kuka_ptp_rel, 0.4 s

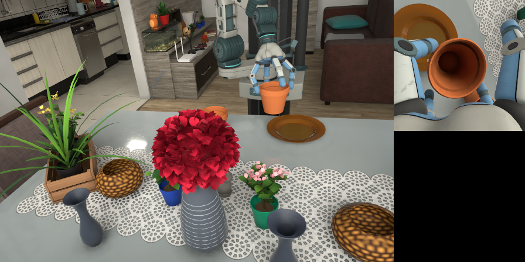R joints 63 -113 -8 126 15 34 103, 439 99 974, 45 20 -87, 43 -90 1, 103, tips 0 -61 157, 97 0 156, 0 61 158, -97 0 156. Torso joints 528. Camera 1474 220 1409, -79 -35 -50, -34 93 -11

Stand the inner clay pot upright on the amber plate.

PTP_REL {A1 -6.73, A2 -2.42, A3 8.20, A4 0.59, A5 0.02, A6 -8.45, A7 4.42}
GRIP(87.9)
